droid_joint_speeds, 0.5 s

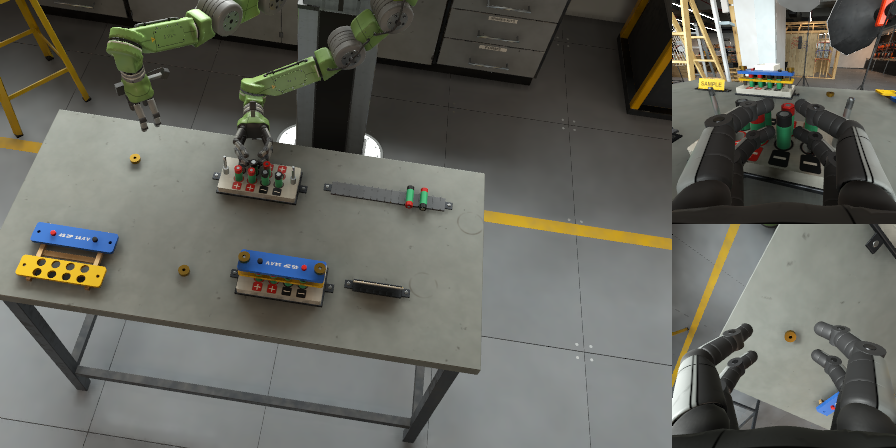R joints 34 7 79 26 122 145 50, 487 -470 155, 0 0 -100, 79 61 0, 68, tips 18 -42 146, 18 42 147, -18 42 147, -18 -42 147. L joints -65 15 19 41 59 93 -13, 516 -164 76, 98 21 0, 21 -98 -1, 22, tips 18 19 146, 18 -19 147, -18 -18 146, -18 19 146. Torso joints 747. Base. Camera 1629 131 1548, -54 -2 -84, -14 99 6

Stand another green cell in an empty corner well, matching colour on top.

[0.00, 0.00, 0.00, 0.00, 0.00, 0.00, 0.00, 0.46, 0.000, 0.000, 0.000, 0.000, 0.000, 0.000, 0.000, 0.000, 0.000, 0.000, 0.000, 0.000, 0.01, -0.55, 0.58, 0.65, 0.31, -0.02, -0.74, 0.81, 0.000, 0.002, 0.000, 0.000, 0.000, 0.000, 0.000, 0.000, 0.000, 0.000, 0.000, 0.000, 0.000, 0.000, 0.000, 0.000]
